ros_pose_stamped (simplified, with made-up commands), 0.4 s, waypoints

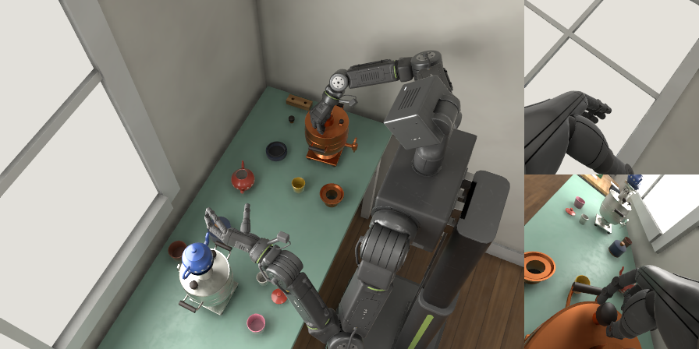R 461 -333 232, -1 0 -100, 44 90 0, 5, tips -2 26 104, 27 50 105, 5 38 58, -8 35 52, -18 33 46. L 453 277 640, 68 -73 2, -70 -65 -30, 81, tips 13 10 103, 18 -89 104, 3 -90 105, -11 -90 102, -24 -88 86. Base. Camera 15 737 1748, 31 -44 -84, -89 -45 -9
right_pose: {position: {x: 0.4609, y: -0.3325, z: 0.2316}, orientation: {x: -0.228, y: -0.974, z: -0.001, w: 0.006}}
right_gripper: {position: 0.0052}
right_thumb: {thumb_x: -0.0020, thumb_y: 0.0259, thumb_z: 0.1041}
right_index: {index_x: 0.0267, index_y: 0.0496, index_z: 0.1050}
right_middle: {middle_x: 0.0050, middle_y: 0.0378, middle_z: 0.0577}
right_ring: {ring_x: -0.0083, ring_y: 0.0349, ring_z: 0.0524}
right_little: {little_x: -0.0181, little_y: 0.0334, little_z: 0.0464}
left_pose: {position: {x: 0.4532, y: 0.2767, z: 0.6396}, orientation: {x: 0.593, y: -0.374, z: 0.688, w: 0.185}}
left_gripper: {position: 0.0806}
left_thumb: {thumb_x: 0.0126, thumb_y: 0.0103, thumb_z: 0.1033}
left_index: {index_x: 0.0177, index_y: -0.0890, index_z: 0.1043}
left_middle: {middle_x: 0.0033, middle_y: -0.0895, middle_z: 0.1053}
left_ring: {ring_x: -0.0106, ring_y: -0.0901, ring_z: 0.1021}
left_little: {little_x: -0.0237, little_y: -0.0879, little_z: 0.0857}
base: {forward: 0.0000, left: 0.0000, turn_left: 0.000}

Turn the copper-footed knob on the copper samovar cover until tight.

right_pose: {position: {x: 0.4610, y: -0.3324, z: 0.2316}, orientation: {x: -0.228, y: -0.974, z: -0.001, w: 0.006}}
right_gripper: {position: 0.0000}
right_thumb: {thumb_x: 0.0119, thumb_y: 0.0360, thumb_z: 0.1031}
right_index: {index_x: 0.0188, index_y: 0.0373, index_z: 0.1000}
right_middle: {middle_x: 0.0050, middle_y: 0.0378, middle_z: 0.0568}
right_ring: {ring_x: -0.0083, ring_y: 0.0349, ring_z: 0.0526}
right_little: {little_x: -0.0179, little_y: 0.0334, little_z: 0.0464}
left_pose: {position: {x: 0.4532, y: 0.2766, z: 0.6395}, orientation: {x: 0.593, y: -0.374, z: 0.688, w: 0.185}}
